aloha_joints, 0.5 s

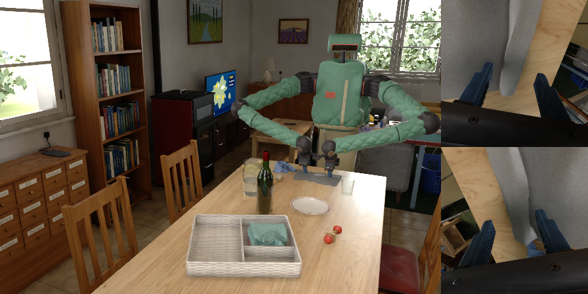R joints 75 37 -99 107 104 -86 -19, 577 -81 46, -55 3 -84, 83 -4 -55, 54. L joints 78 33 -103 105 106 -87 -24, 585 63 46, -55 3 -83, -83 5 55, 55. Torso joints 702. Base. Camera 2655 321 811, -87 -40 -30, -42 91 0
[1.354, 0.579, -1.790, 1.826, 1.843, -1.511, -0.416, 0.50, 1.303, 0.647, -1.729, 1.868, 1.820, -1.497, -0.330, 0.49, 0.702, 0.000, 0.000, 0.000]

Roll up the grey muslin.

[1.408, 0.630, -1.825, 2.013, 1.574, -1.374, -0.259, 0.57, 1.346, 0.689, -1.757, 2.048, 1.540, -1.400, -0.163, 0.57, 0.701, 0.000, 0.000, 0.000]
